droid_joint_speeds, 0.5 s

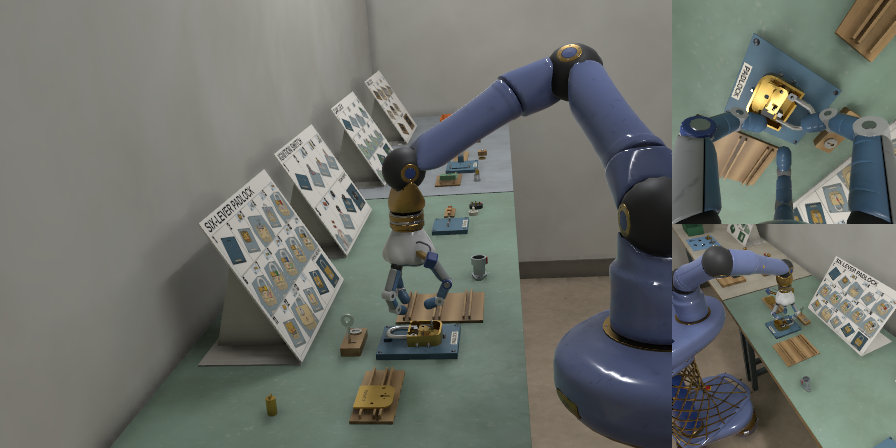R joints -79 -56 -107 113 -63 62 23, 339 -323 68, 2 -1 -100, 92 -38 2, 41, tips 0 -29 133, 25 15 133, -25 14 133. Torso joints 560. Base. Camera 707 1006 617, -18 -95 -27, -97 21 -10

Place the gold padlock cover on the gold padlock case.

[0.00, 0.05, 0.03, 0.15, -0.12, -0.22, 0.21, 0.49, 0.000, -0.018, 0.020, 0.017, 0.011, 0.018, -0.017, 0.010, 0.018, 0.000, 0.000, 0.000, 0.000]
